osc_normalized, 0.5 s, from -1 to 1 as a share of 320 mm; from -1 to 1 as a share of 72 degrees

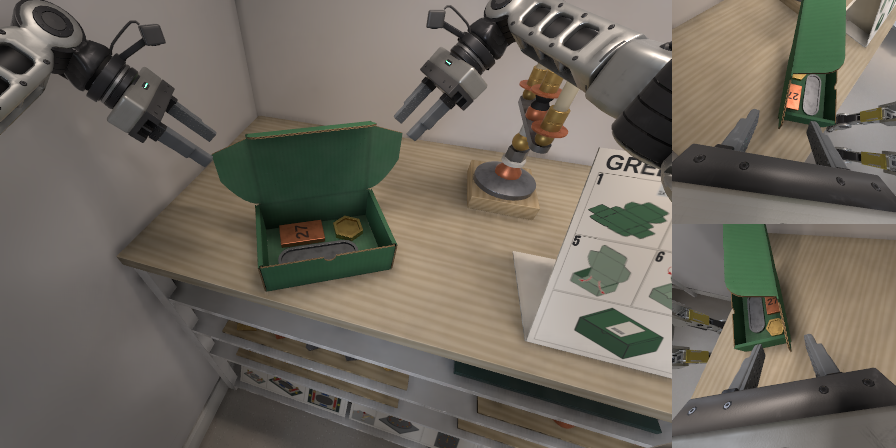R 591 -249 214, -1 65 -76, 100 -1 -2, 56. L 594 100 213, -2 -64 -77, -100 1 1, 67. Base. Head -12 46. Camera 119 -17 483, 68 -14 -72, -21 -98 0

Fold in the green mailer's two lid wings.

[0.000, 0.000, 0.000, 0.000, 0.000, 0.000, -0.02, 0.001, 0.000, -0.001, 0.000, 0.002, -0.002, -0.08, 0.000, 0.000, 0.000, 0.000, 0.000]
